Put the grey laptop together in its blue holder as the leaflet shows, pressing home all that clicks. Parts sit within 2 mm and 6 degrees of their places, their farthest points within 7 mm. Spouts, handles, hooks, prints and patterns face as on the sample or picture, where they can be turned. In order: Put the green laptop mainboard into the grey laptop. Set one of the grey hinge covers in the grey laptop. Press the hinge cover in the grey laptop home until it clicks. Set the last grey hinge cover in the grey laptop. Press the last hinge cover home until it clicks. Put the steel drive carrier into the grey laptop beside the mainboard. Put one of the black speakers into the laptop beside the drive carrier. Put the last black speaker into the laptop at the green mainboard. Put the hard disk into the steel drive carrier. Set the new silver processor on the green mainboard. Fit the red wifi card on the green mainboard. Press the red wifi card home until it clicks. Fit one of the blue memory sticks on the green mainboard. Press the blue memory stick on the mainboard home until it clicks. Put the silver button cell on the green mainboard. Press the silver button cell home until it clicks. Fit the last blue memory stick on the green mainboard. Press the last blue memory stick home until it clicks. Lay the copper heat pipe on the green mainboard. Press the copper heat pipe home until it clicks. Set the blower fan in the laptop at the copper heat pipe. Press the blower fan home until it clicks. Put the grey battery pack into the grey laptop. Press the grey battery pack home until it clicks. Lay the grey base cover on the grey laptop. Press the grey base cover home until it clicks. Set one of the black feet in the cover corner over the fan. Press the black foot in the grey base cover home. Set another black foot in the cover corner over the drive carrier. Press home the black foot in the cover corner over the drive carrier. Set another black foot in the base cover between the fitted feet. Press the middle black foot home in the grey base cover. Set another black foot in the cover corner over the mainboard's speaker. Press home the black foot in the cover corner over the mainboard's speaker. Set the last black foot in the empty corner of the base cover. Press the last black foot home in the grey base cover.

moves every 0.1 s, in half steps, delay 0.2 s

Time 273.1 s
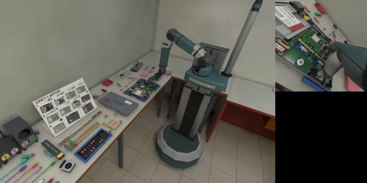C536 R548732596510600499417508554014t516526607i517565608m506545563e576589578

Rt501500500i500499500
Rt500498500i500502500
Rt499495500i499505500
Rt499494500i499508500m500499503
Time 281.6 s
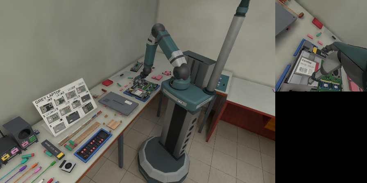C536 R512713566509600496435509576096t515488623i524605624m506606625e540571534

R408502478498486504500t500506500i500496500m500495500
R399502477500484506500t500501500m500499500
R395502476500484506500t500505500i500496500m500498500
R397502474500486506500t500502500i500499500m500497500
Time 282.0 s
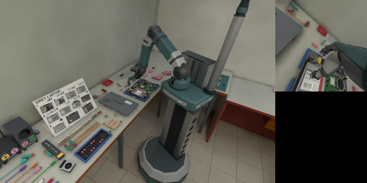C536 R495713563507600497428508569077t515501624i524592626m506594625e533573530

R397500474500488506500t500505500i500499500
R397500474498490507500t500499500i500501500
R397502474497490505500
R397502474498490504500
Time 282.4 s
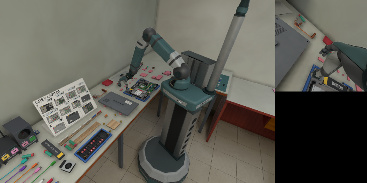C536 R473713558504600497421505562071t515504624i524590625m506591625e524577525

R395502476500490506500
R397500474498492507500
R398500476498494507500
R398500476497494505500
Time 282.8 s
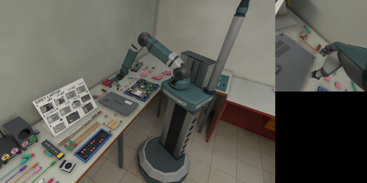C536 R451714553501600496417503556073t515503624i524591625m506591625e516584520

R398502476498494504500
R402502477498494504500
R411502478500496506500
R429500483500496506500
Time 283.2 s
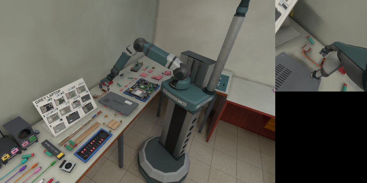C536 R430714548498600494414502552073t515503624i524591625m506591625e509593515

R452500489
R475500493
hold
hold
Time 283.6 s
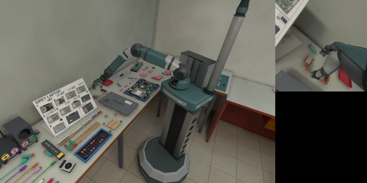C536 R416714545496600493413500549073t515503624i524591625m506591625e505601512

hold
hold
R496520493500500500500
R492540485500498500500
R491548484
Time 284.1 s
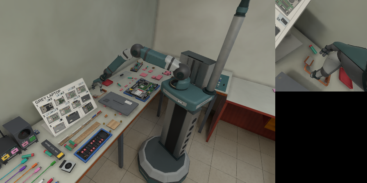C536 R416715545496600493413500549073t515503624i524591625m506591625e504602512

R491542487500498500500
R496534490
R499528496
R499524499
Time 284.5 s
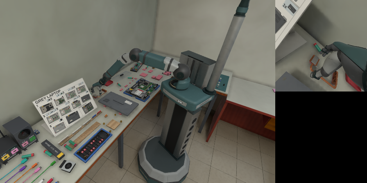C536 R414724542496600492412500548073t515503624i524591625m506591625e502610511

R501524499
R500514500
hold
R500500500
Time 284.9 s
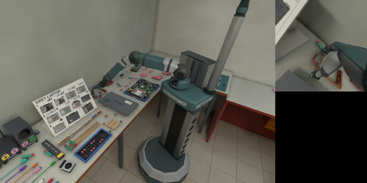C536 R414729542496600492412500548073t515503624i524591625m506591625e502615511

hold
Rt500505500i500495500m500495500
hold
Rt500505500m500495500
Rt500505500i500495500m500495500
Rt500505500m500495500
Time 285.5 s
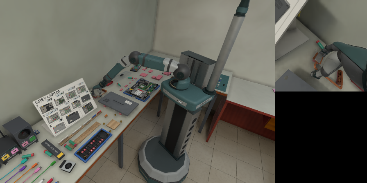C536 R414729542496600492412500548066t515506624i524587625m506587625e502616511

Ri500495500m500495500
Ri500499500m500499500
Rt500512499i500495499m500496499
Rt501520498i499492499m500492498
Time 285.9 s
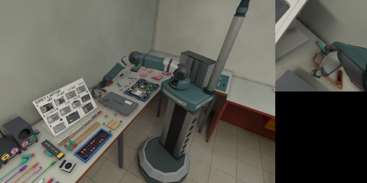C536 R414729542496600492412500548059t515509624i524584625m506583625e502616511

Rt501522497i499490499m500490498
Rt501523497i499488499m500488498
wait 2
R500492500
R500482500
R500470500
R500456500
